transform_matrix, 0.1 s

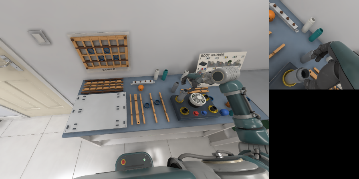R 484 -398 203, 1 -1 -100, 99 17 0, 52, tips 15 13 124, 23 80 126, 6 80 125, -10 41 62, -22 40 56. Base. Camera 127 -12 666, 62 -5 -78, -9 -100 0
matrix: -0.169 0.986 0.006 0.484 0.986 0.169 -0.011 -0.398 -0.012 0.004 -1.000 0.203; gripper: 0.052; thumb: 0.015 0.013 0.124; index: 0.023 0.080 0.126; middle: 0.006 0.080 0.125; ring: -0.010 0.041 0.062; little: -0.022 0.040 0.056
base: 0.000 0.000 0.000

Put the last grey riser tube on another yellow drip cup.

matrix: -0.169 0.986 0.004 0.511 0.986 0.169 -0.010 -0.402 -0.011 0.002 -1.000 0.210; thumb: 0.015 0.012 0.124; index: 0.024 0.080 0.126; ring: -0.010 0.041 0.064; little: -0.022 0.040 0.058
